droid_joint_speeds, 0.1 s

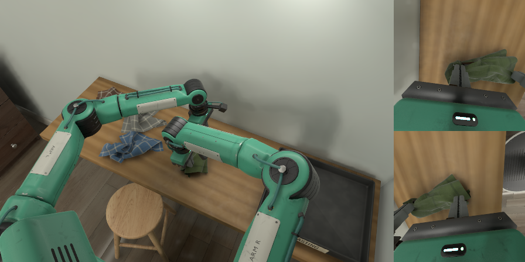R joints 112 3 -116 91 -76 73 -10, 564 48 67, 12 -14 -98, -99 -3 -11, 2. L joints 89 20 -88 70 96 -81 -41, 716 57 67, 1 -22 -98, -100 0 -1, 2. Torso joints 575. Base. Camera 133 -191 927, 53 26 -80, 44 -90 0

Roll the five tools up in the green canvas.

[-0.10, -0.10, -0.04, -0.10, -0.04, -0.03, 0.02, 0.99, -0.03, 0.06, -0.11, 0.01, 0.03, 0.12, -0.06, 1.00, -0.014, 0.000, 0.000, 0.00]
